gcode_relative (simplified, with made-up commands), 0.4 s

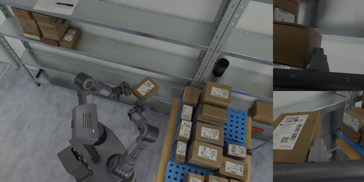R 534 98 1089, 90 27 -34, 27 -96 -6, 0. L 516 254 1090, 94 -8 -34, 6 100 -6, 0. Base. Camera -35 -430 2583, 31 37 -87, 80 -61 2

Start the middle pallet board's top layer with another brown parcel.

T1 G91 G1 X-0.1 Y0.7 Z0.0 A0.0 B0.0 C0.0 S1.1
T2 G91 G1 X-0.1 Y0.7 Z-0.1 A0.0 B0.0 C0.0 S0.4
M100 (base) 0.1 -2.3 -0.5
